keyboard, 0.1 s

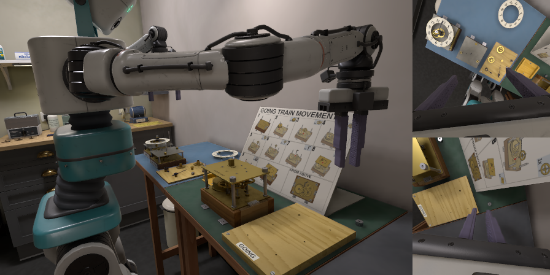R 315 192 531, -2 100 0, 100 2 5, 24. L -185 40 1054, 0 100 0, 92 0 -40, 128. Base. Camera 357, -1 21 98, 100 7 0

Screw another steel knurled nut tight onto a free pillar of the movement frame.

R> d10 f19 s1 q5
